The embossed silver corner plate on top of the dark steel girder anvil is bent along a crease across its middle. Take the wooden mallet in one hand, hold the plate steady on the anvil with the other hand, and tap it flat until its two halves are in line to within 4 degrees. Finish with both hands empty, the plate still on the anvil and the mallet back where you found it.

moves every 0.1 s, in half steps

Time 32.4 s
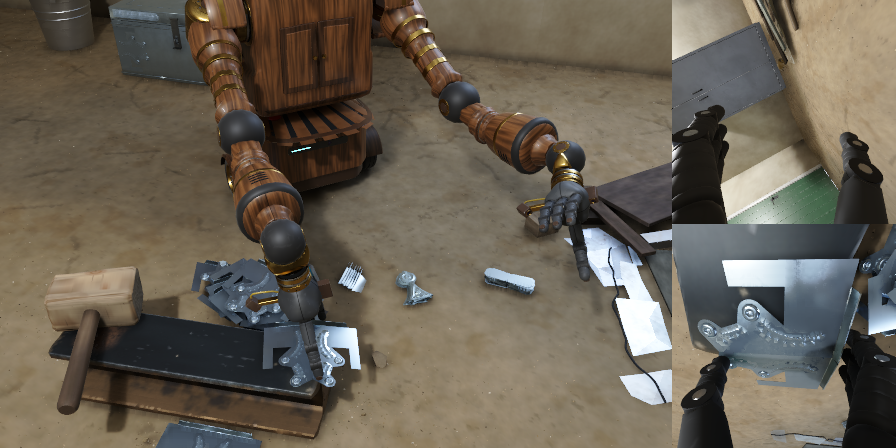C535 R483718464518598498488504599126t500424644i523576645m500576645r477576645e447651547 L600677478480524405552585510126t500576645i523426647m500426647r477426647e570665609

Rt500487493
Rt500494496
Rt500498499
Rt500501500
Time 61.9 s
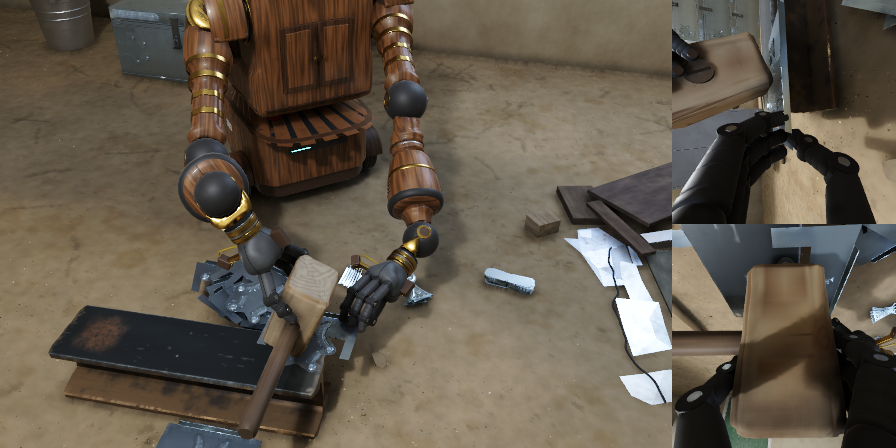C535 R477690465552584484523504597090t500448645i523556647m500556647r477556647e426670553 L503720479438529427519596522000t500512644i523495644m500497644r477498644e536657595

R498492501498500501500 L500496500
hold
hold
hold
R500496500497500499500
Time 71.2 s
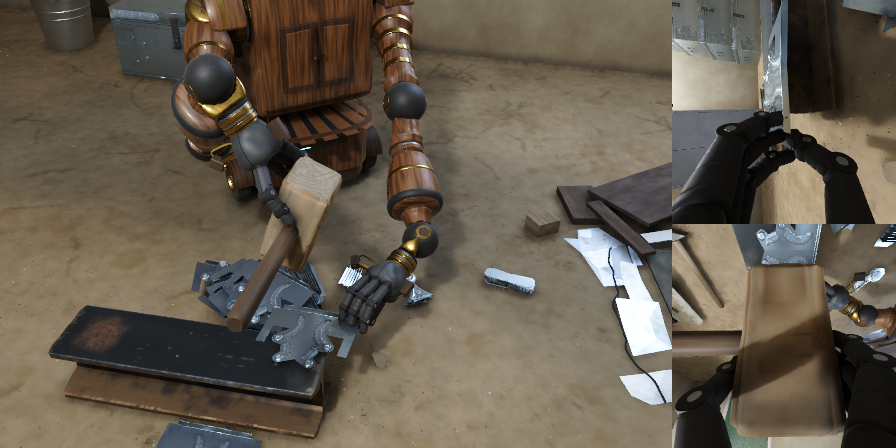C535 R479644470553583480524507597090t500448645i523556647m500556647r477556648e431651544 L503720480438529427518596523000t500511644i523495644m500495644r477509639e536658595

L510494489502494496500
L510496489503494498500m500518491
L511498491503492498500
L512496490502492496500
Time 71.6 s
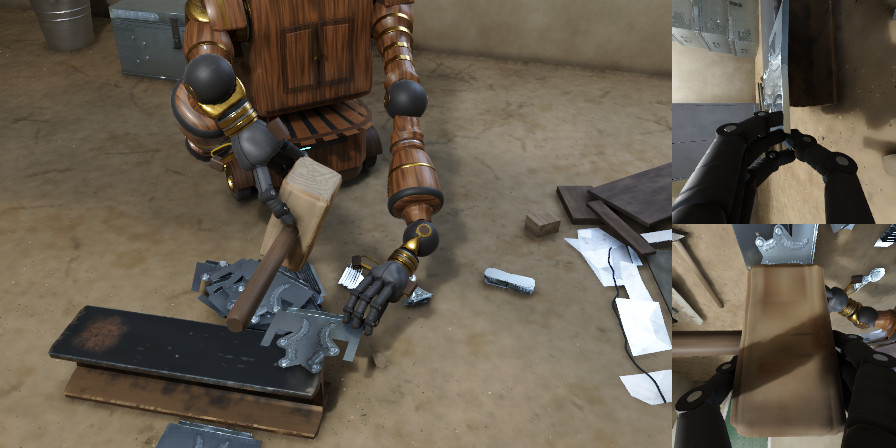C535 R479644470553583480524507597090t500448645i523556647m500556647r477556648e431651544 L505720478442532425518595526000t500511644i523495644m500495644r477509639e537656594

L510498489502494496500
L508500490503494498500
L507498493
L506498494499496498500
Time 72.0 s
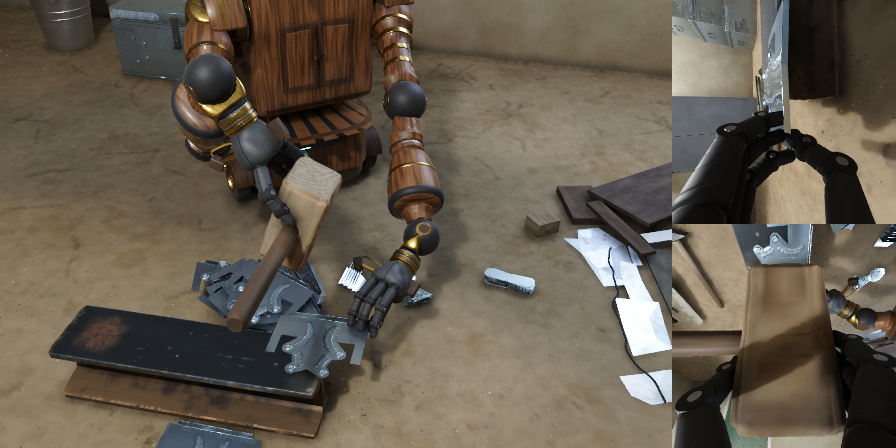C535 R479644470553583480524507597090t500448645i523556647m500556647r477556648e431651544 L507720476445533424517594529000t500511644i523495644m500495644r477509639e536658595

L505500497
hold
L500498500501500497500
hold
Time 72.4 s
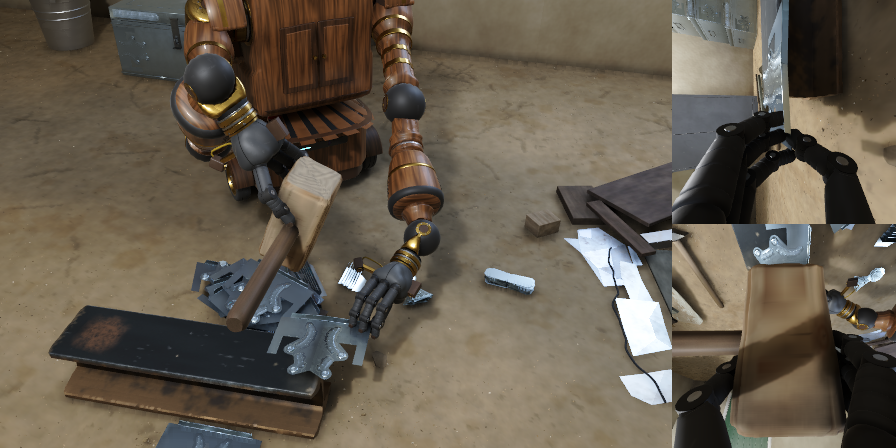C535 R479644470553583480524507597090t500448645i523556647m500556647r477556648e431651544 L508720475446533423517594529000t500511644i523495644m500495644r477509639e536659596

hold
Lt500487494i500506498m500510496
Lt500499500i500501500m500501500
Lt500501500i500499500m500499500r500498500
Lt500502499i500497500m500497500r500497500
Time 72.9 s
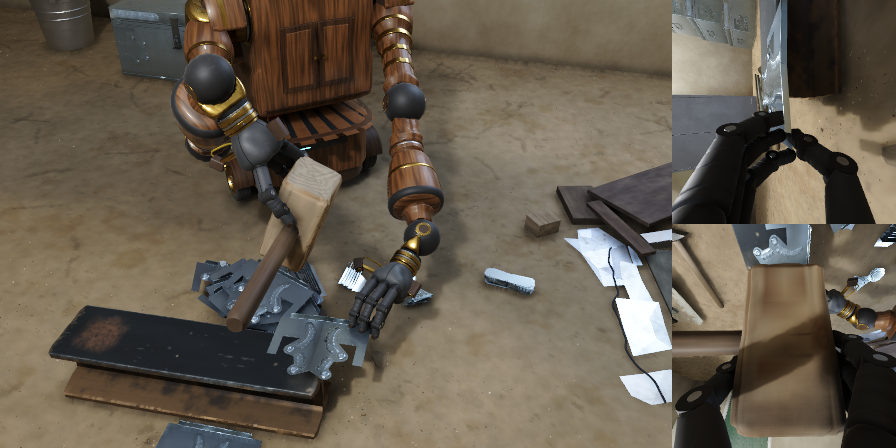C535 R479644470553583480524507597090t500448645i523556647m500556647r477556648e431651544 L508720475446534423517594529001t500513645i523495644m500495645r477508639e536659595

Lt500503499i500496500m500496500r500495501
Lt500508500i500490501m500489501r500485504
Lt500514500i500485502m500485501r500480505
Lt500512500m500487501r500479505
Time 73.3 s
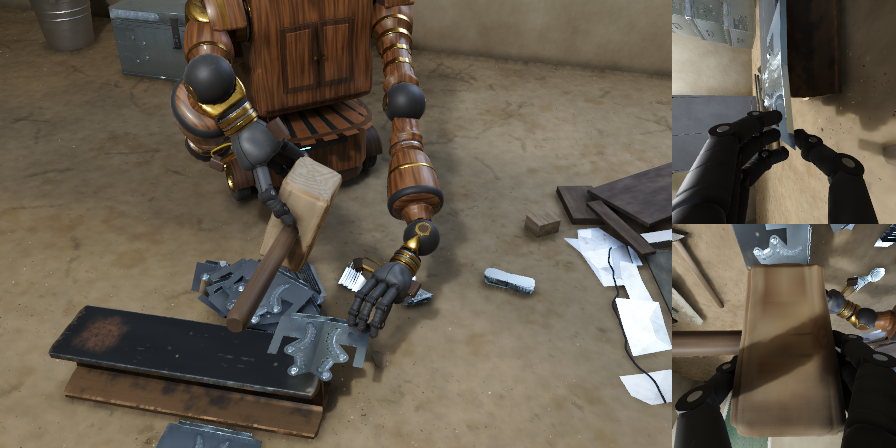C535 R479644470553583480524507597090t500448645i523556647m500556647r477556648e431651544 L508720475446534423518594529016t500520644i523486645m500486645r477496642e536659595

Lt500507500m500492501r500482504
Lt500501501i500496501m500496501
Lr500493502
Lr500496501
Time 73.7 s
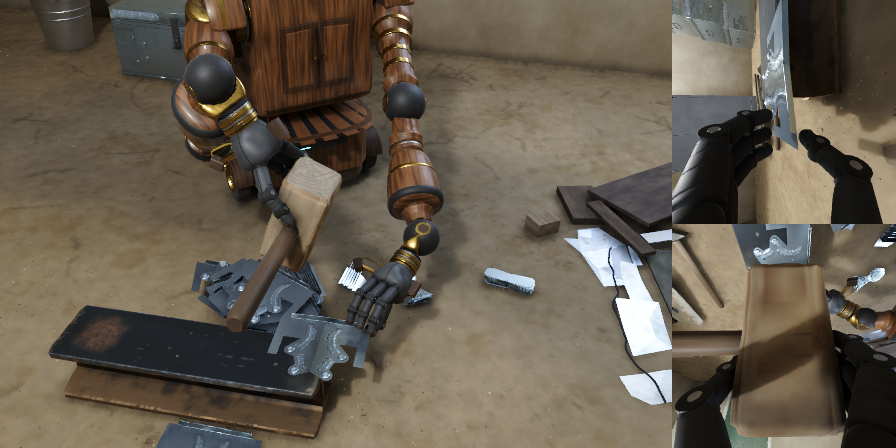C535 R479644470553583480524507597090t500448645i523556647m500556647r477556648e431651544 L508720475446534423518594529030t500526645i523478646m500478646r477479646e536659595

hold
Lt500499500
hold
L498496501500502500500t500507500i500491500m500491500r500491500e497514507
L496498505500504500500t500513500i500486500m500486500r500486500e497522511
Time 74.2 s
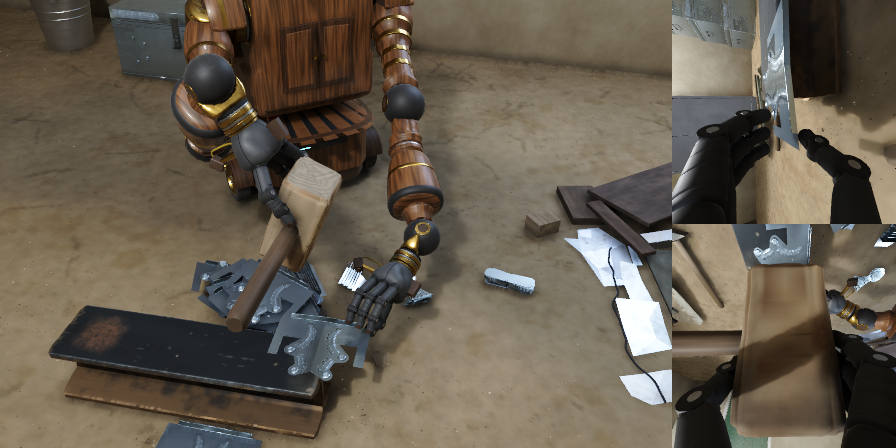C535 R479644470553583480524507597090t500448645i523556647m500556647r477556648e431651544 L507720475445534424518594529035t500527645i523474647m500474647r477474647e535660596

L492500514498510501500r500488500e499524513
L490498522498516501500
L488500529500522500500i500497500m500497500
L485498536498526501500
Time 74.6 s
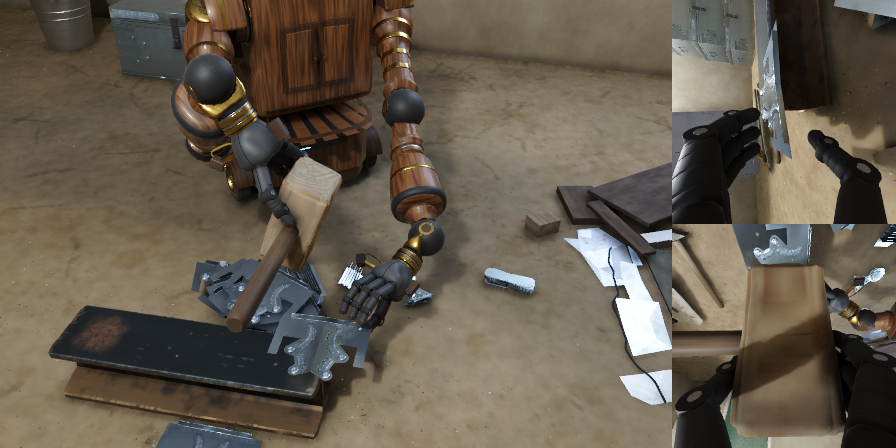C535 R479644470553583480524507597090t500448645i523556647m500556647r477556648e431651544 L505721481435534431522594526055t500537645i523464647m500464647r477465647e536664598

L482496539498528501500
L480498543498528501500
L481496541498528501500
L481498538501524502500
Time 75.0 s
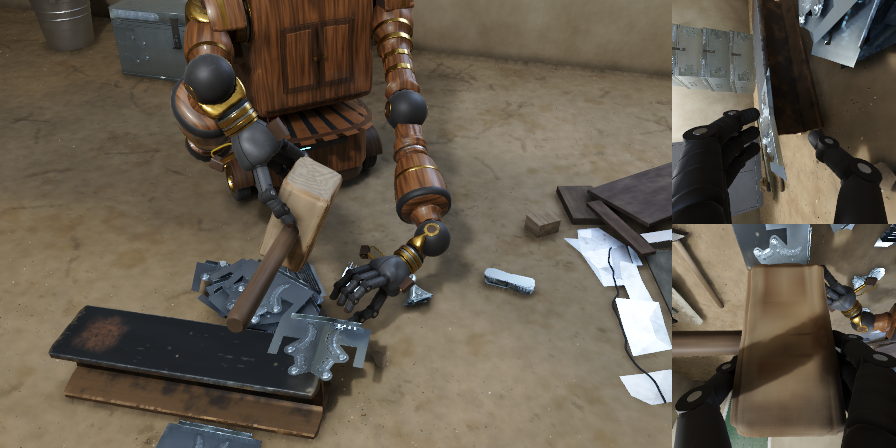C535 R479644470553583480524507597090t500448645i523556647m500556647r477556648e431651544 L500721490423532446525595520056t500538645i523464647m500464647r477465647e537665599

L485492528500520500500e507486493
L488496522500514500500e505486492
L495494510498508501500e502488496
Le500498500
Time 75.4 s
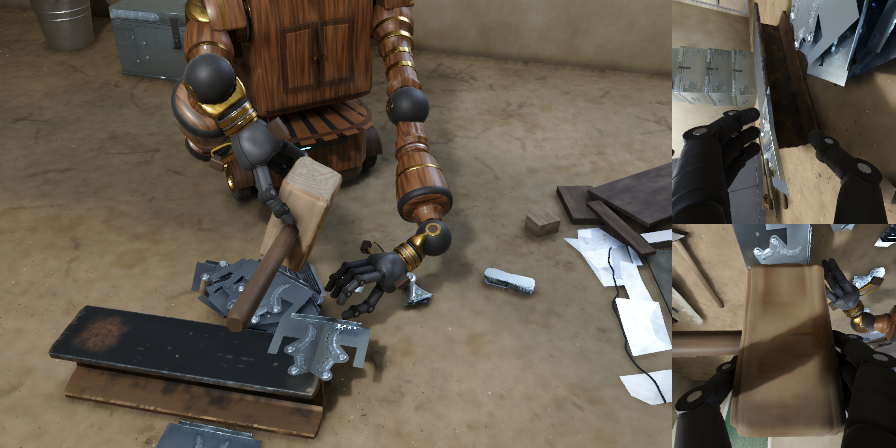C535 R479644470553583480524507597090t500448645i523556647m500556647r477556648e431651544 L498720494418532453527595518056t500538645i523464647m500464647r477465647e538663598

hold
L498496501
hold
hold
L504498495500496500500t500491500i500508500m500508500r500509500
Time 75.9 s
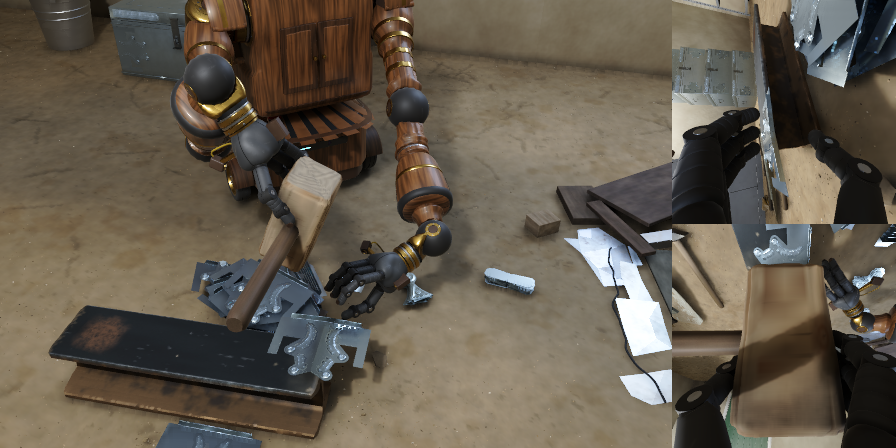C535 R479644470553583480524507597090t500448645i523556647m500556647r477556648e431651544 L498720494418532453527595518056t500538645i523464647m500464647r477465647e538663598

L510498489500492500500t500496500i500502500m500502500r500502500
L513498480500486500500t500486497i500507499m500507499r500507499e498504504
L516496469500480500500t500495500i500505500m500505500r500506500
L519496462501476497500t500495500r500505500
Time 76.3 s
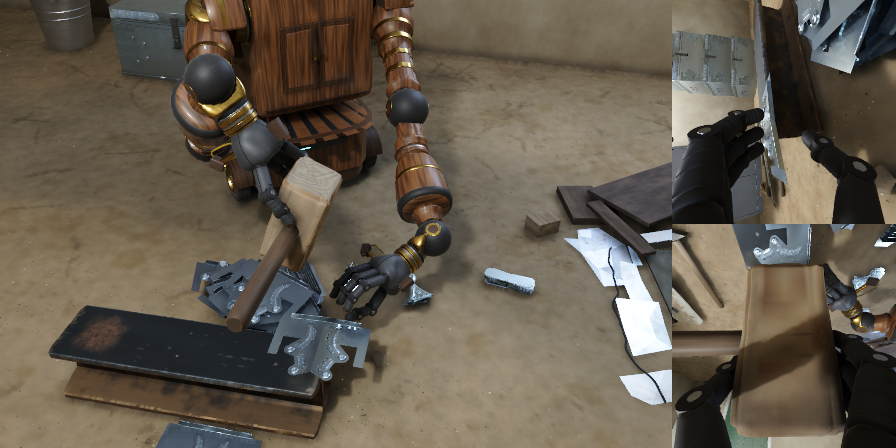C535 R479644470553583480524507597090t500448645i523556647m500556647r477556648e431651544 L500720489423532445525595521040t500528644i523470646m500470646r477471646e538663598

L521496458501472497500t500497501i500504500m500504500r500505500
L518496458500470500500t500498500i500501500m500501500r500501500
L517496459500470500500t500486496i500507498m500507498r500508498
L514496465500474500500t500499500i500503500m500503500r500501500
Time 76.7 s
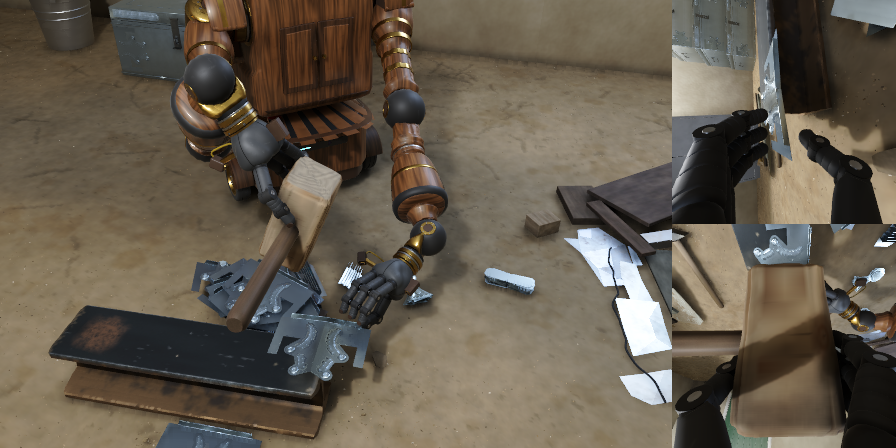C535 R479644470553583480524507597090t500448645i523556647m500556647r477556648e431651544 L505720480437533430521594526033t500525644i523474646m500474646r477475646e536664598

L512496474500480500500t500494498i500503499m500503499r500504499
L512496481499486498500t500505502i500500501m500500501r500498501
L509496487499490498500
L503498493
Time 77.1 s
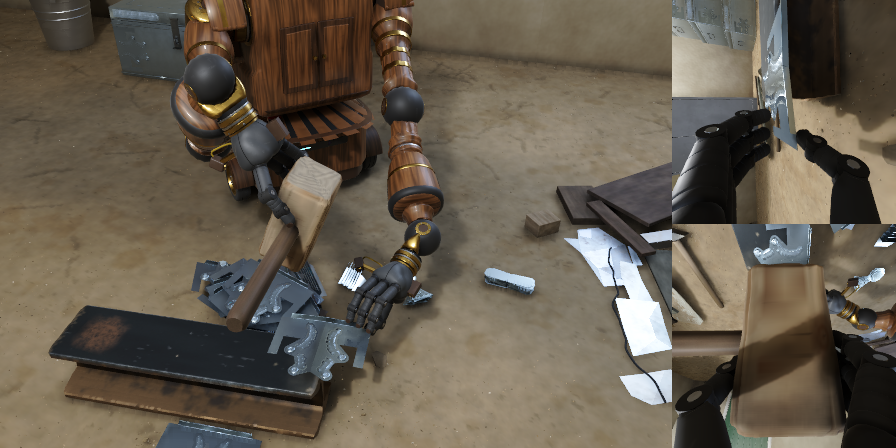C535 R479644470553583480524507597090t500448645i523556647m500556647r477556648e431651544 L508720476445534423518594529029t500523644i523476646m500476646r477477646e535662597

L499498498500498500500
Lt500501500
hold
Lt500495500i500504500m500504500r500504500
Li500505500m500505500r500505500
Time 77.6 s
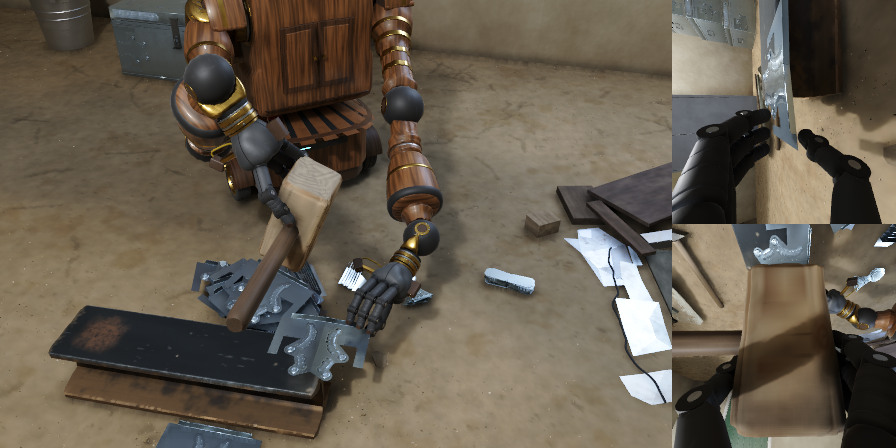C535 R479644470553583480524507597090t500448645i523556647m500556647r477556648e431651544 L508720475446534423518594529030t500525645i523477647m500477647r477477647e535662597

Lt500495500i500505500m500505500r500505500
Lt500495500i500505500m500505500r500505500
Lt500495500i500505500m500505500r500505500
Lt500495500i500505500m500505500r500505500
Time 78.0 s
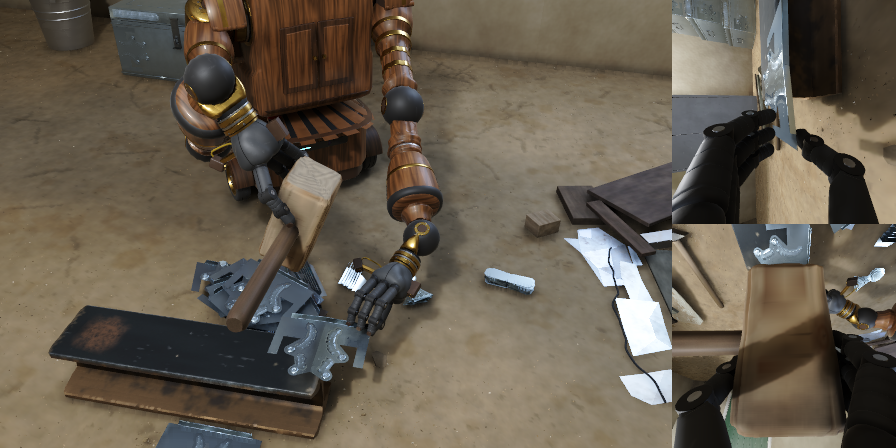C535 R479644470553583480524507597090t500448645i523556647m500556647r477556648e431651544 L508720475446534423518594529018t500519645i523483647m500483647r477483647e535662597

Lt500495500i500505500m500505500r500505500
Lt500494500i500505500m500505500r500505500
Lt500494500i500505500m500505500r500505500
Lt500494500i500505500m500505500r500506500
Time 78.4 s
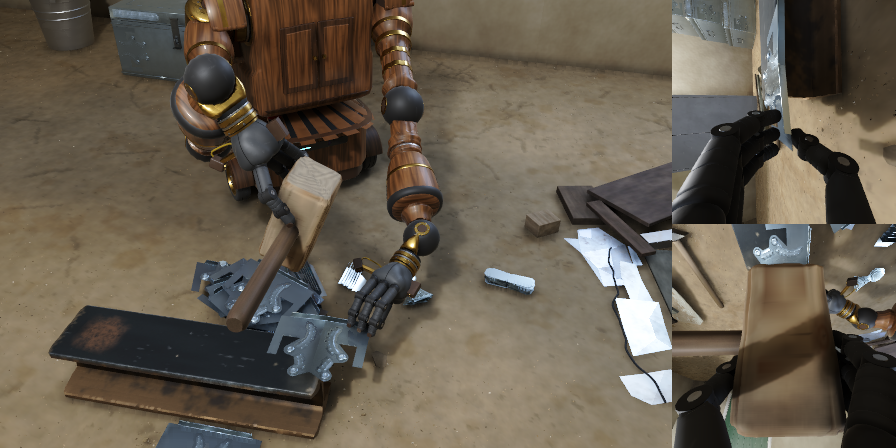C535 R479644470553583480524507597090t500448645i523556647m500556647r477556648e431651544 L508720475446534423518594529007t500514645i523488647m500488647r477488647e535662597

Lt500494500i500505500m500505500r500506500
Lt500496500i500505500m500505500r500506500
Lt500498499i500501499m500501499r500501499
Lt500487493i500506497m500506497r500505497
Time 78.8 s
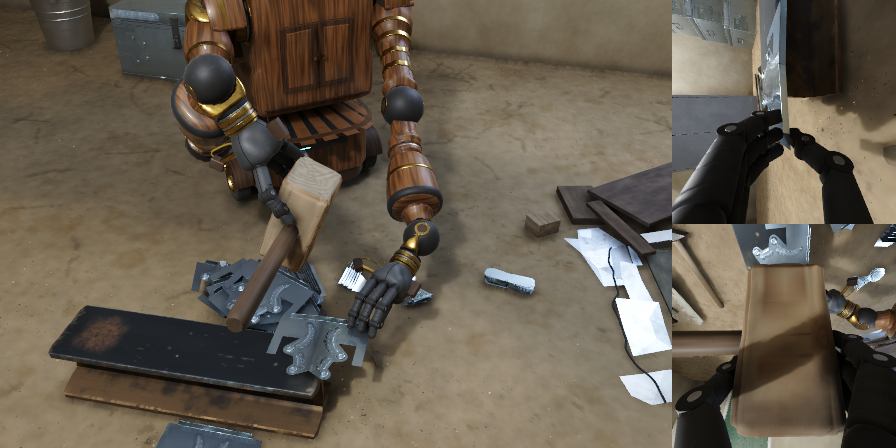C535 R479644470553583480524507597090t500448645i523556647m500556647r477556648e431651544 L508720475446534423517594529002t500511646i523491647m500492647r477494647e535662597

Lt500476486i500512494m500512494r500510494
Lt500469480i500517492m500517492r500515492
Lt500471481m500516492
Li500517492
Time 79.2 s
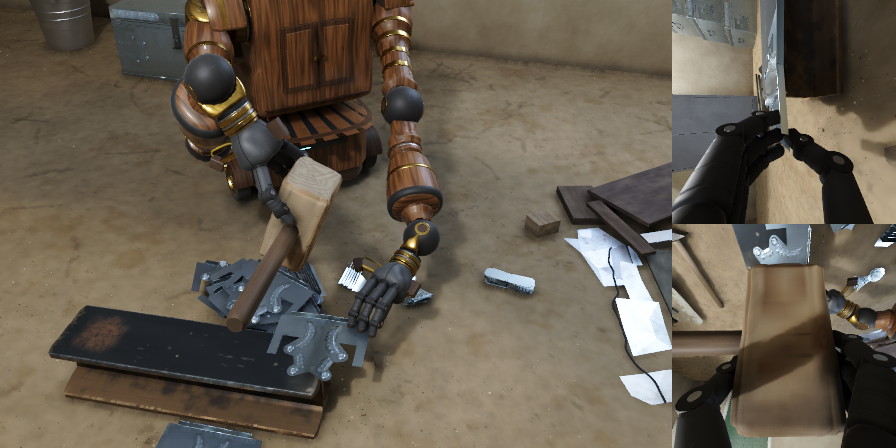C535 R479644470553583480524507597090t500448645i523556647m500556647r477556648e431651544 L507720475446533423517594529000t500509644i523492646m500493646r477495646e535662597

hold
hold
R518492487501494502500 L502496499501500497500
R532502473503490505500 L501494497501502494500
R526562481500492504500 L501492497500502493500
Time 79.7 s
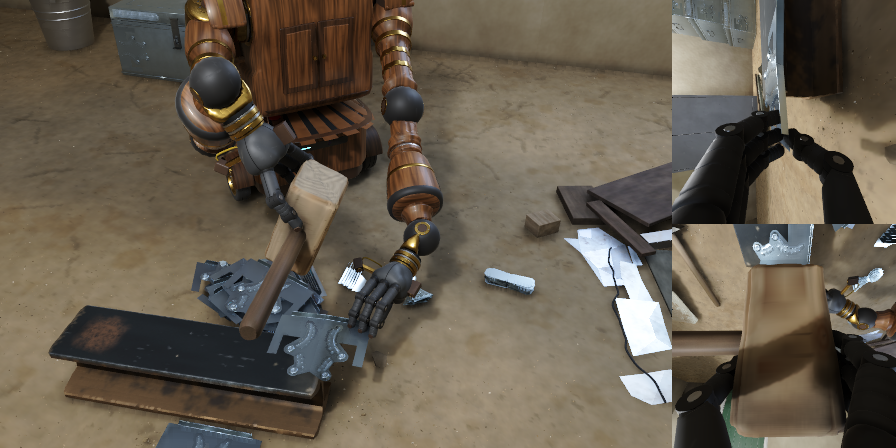C535 R483645467552584484521506598090t500448645i523556647m500556647r477556648e435647543 L508720475446534423518594529000t500509644i523492646m500493646r477495646e535662597

R506640491 L498492497499502494500e500486493
R488726484
R479756473
R486612490
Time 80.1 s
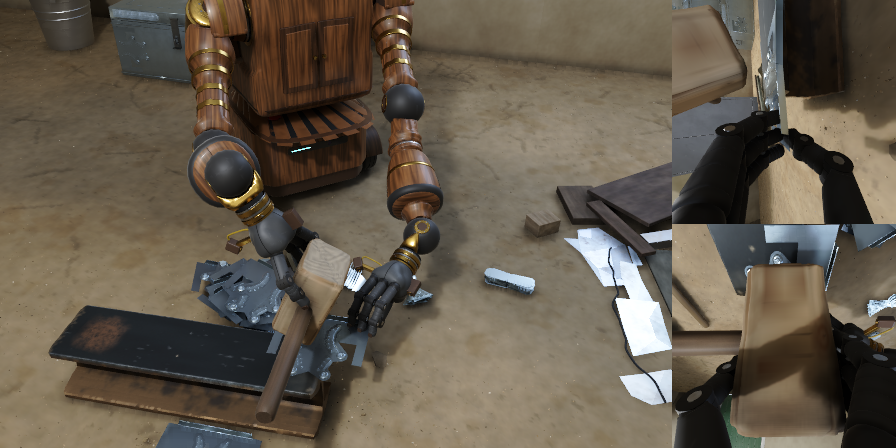C535 R482689463551584485519506598090t500448645i523556647m500556647r477556648e431665551 L507719475446534423520594528000t500509644i523492646m500493646r477495645e535660596

R507400515
R515316521
R512314516
R504346510 L502500499
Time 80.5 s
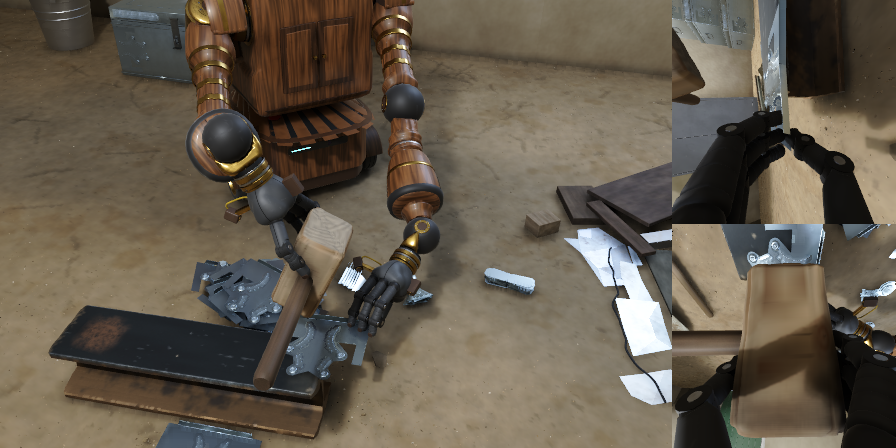C535 R484662466551584484520506598090t500448645i523556647m500556647r477556648e434656546 L507719475446534423520594528000t500510645i523494645m500495645r477496645e535660596

R500366504
R498464501
R499590498
R490710485
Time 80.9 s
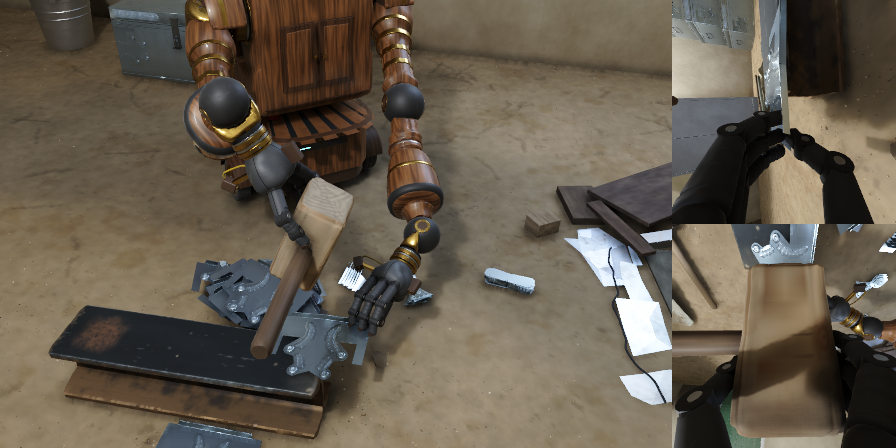C535 R484657466551585484519506598090t500448645i523556647m500556647r477556648e435654545 L508719475446535423520594528000t500510645i523494645m500495645r477496645e535660596

R480760472
R483648485
R502436511
R501502502498500501500 L502492499
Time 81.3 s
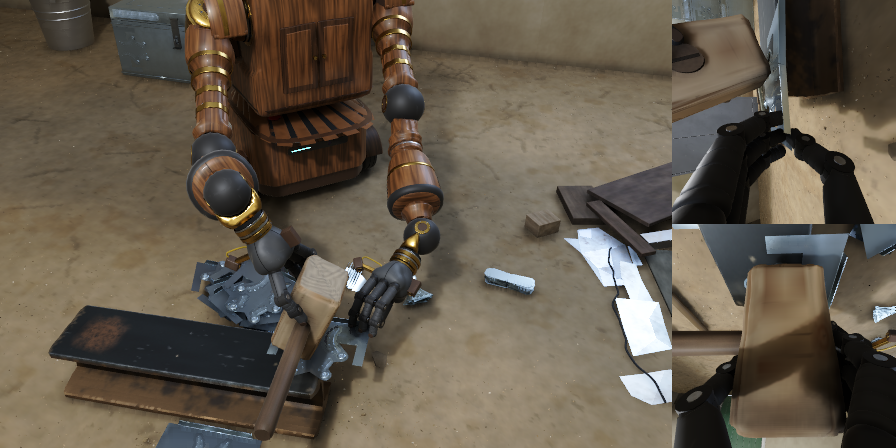C535 R482689463552584484519506598090t500448645i523556647m500556647r477556648e431666551 L508718475446534423520594527000t500510645i523495645m500495645r477496645e535660596

L499508503502500499500
L500498500
hold
hold
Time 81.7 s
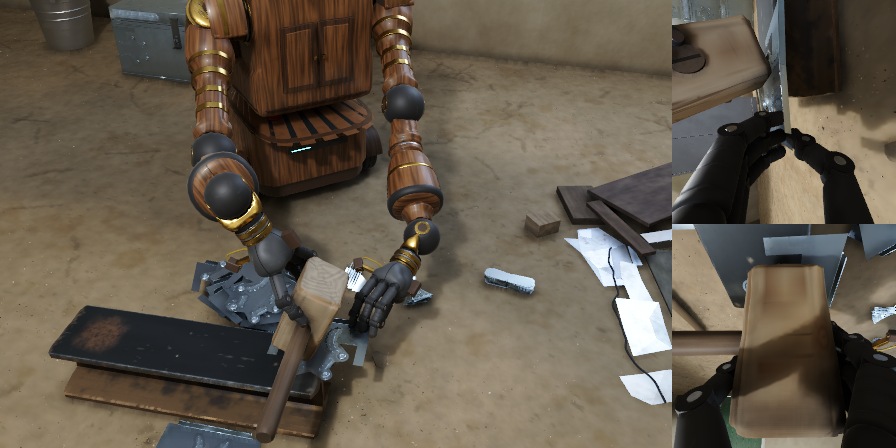C535 R482690463552584485519505598090t500448645i523556647m500556647r477556648e431666551 L508720475446535423520594528000t500511645i523495645m500496645r477496645e535661596

R505438504
R511376510498502501500 L501494497
R513334509 L500492500501502497500e498502501
R509340511497502499500 L501492497500502493500e496508505
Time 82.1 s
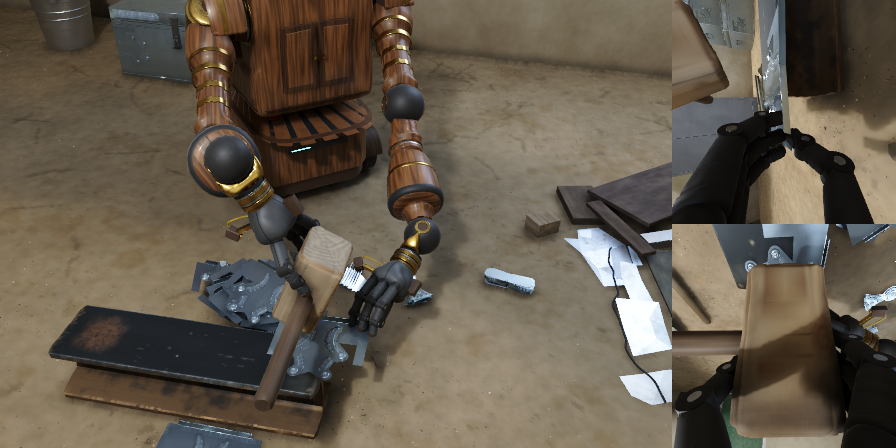C535 R484670464551585485520505598090t500448645i523556647m500556647r477556648e433659547 L508719475445534424521594528000t500511645i523495645m500495645r477496645e535661596

R509344511497502499500 L501492497502504492500e497504502
R511352510497502499500 L501488497500504493500e499498498
R506404506 L501490497500502493500e499498498
R502476503 L501490497500502493500e497502499
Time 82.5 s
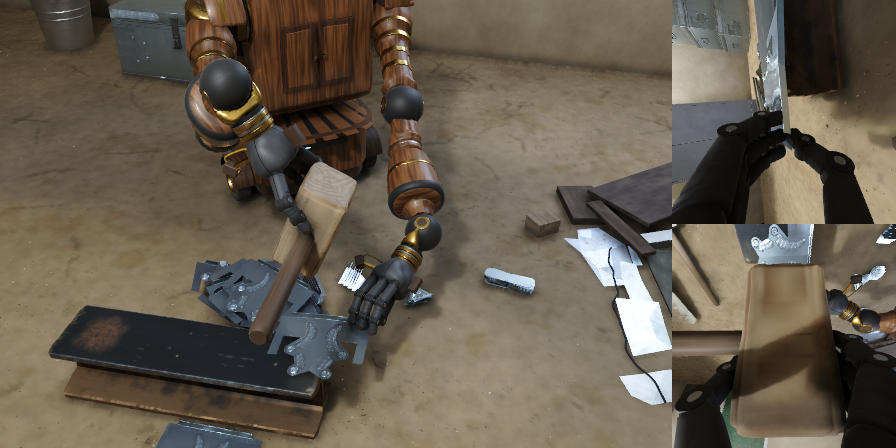C535 R486643466551584484521506597090t500448645i523556647m500556647r477556648e438645542 L508717474445537425525593527000t500511645i523495645m500495645r477497645e535661597

R498564501 Le499502498
R498636497
R489722483
R480754475 Li500515493r500512494
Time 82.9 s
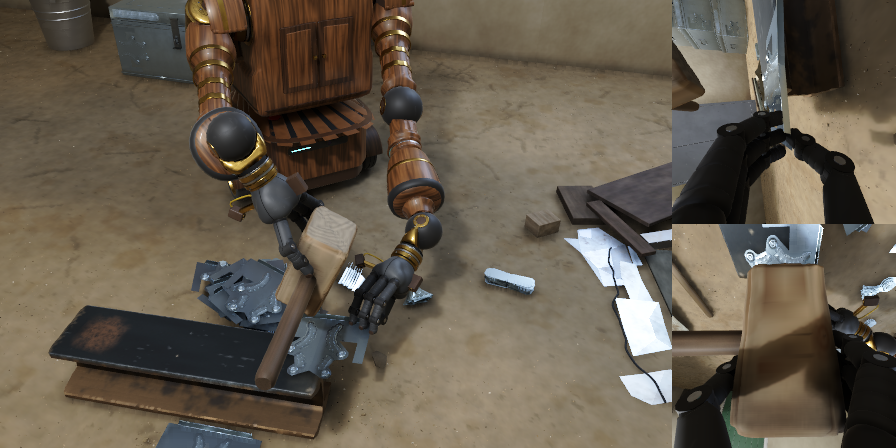C535 R485673464551584484521506598090t500448645i523556647m500556647r477556648e434661548 L508716474446538425527592527000t500511645i523495645m500495645r477497645e534662597

R487602491
R506390513
R514316519 Lt500467480i500513494m500511495
R510320515
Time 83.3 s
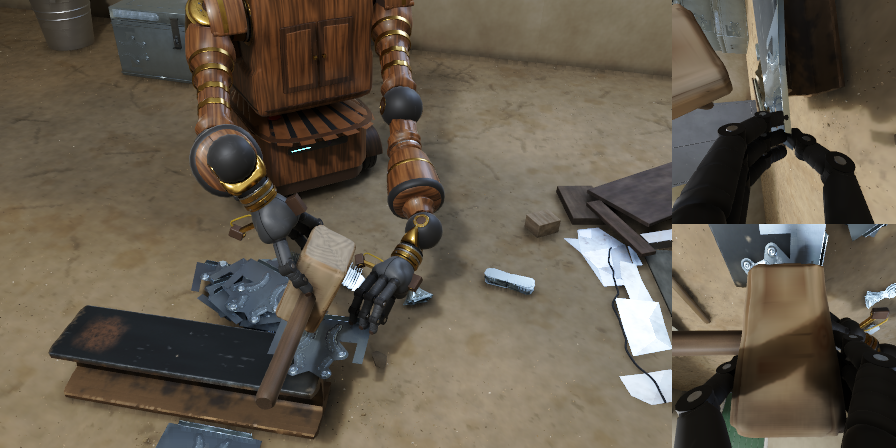C535 R485670465552584484521505598090t500448645i523556647m500556647r477556648e434660548 L508716474445538425527592527000t500512646i523496644m500497644r477498644e534662597

R504346507 Lr500512494
R501368502 Lt500468480m500512494
R501472502
R499598498
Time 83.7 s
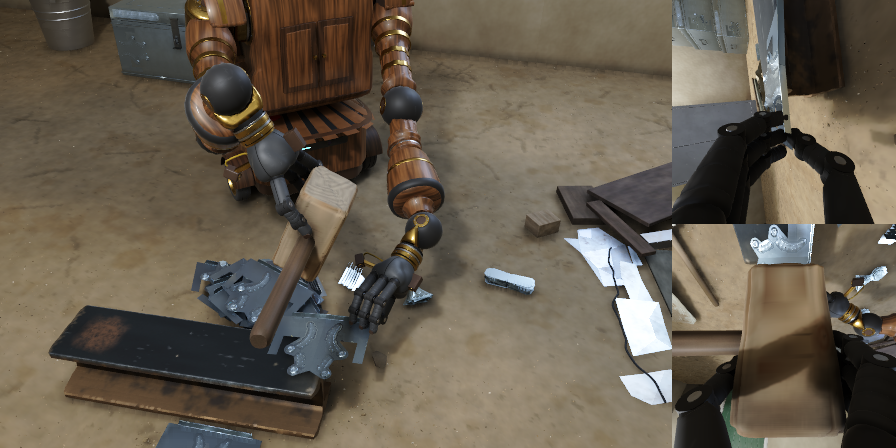C535 R486648466551584483521506597090t500448645i523556647m500556647r477556648e437649543 L508716474445538425527592527000t500511645i523496644m500496644r477498644e534662597

R489718486
R479760473
R484636486
R503438508
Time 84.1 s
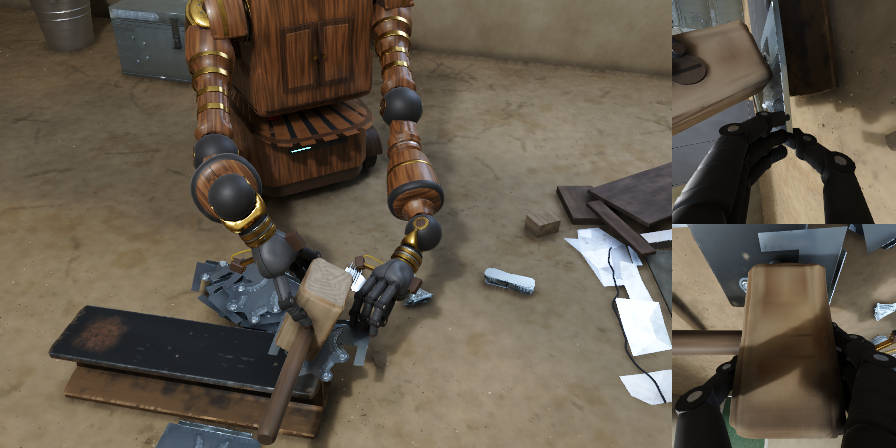C535 R483690463552584485521505598090t500448645i523557647m500556646r477556648e432666551 L508719475446539426527592528000t500513646i523496644m500497644r477499644e534662597

R513332518 Lt500467479i500512494r500510495
R513290518 Lr500511494
R505310511
R502350503
